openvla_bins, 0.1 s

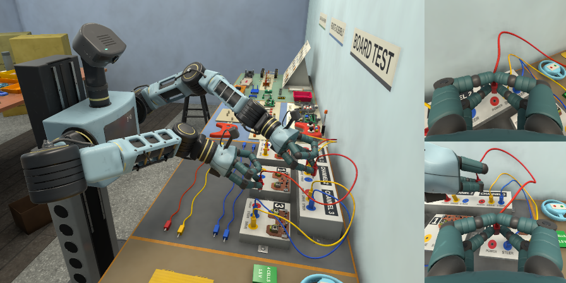R 123 88 763, 91 42 6, -14 44 -89, 0, tips 19 -4 109, 19 8 109, -19 15 131, -19 -8 128. L 269 57 779, 70 62 -36, -64 34 -69, 0, tips 19 4 109, 19 -8 109, -19 -13 130, -19 10 128. Base. Camera 539, -1 -90 -43

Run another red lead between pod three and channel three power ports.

129 130 130 128 129 128 0 128 128 128 128 128 128 128 128 128 128 128 128 128 130 128 128 128 128 0 128 128 128 128 128 128 128 128 128 128 128 128 128 128 128
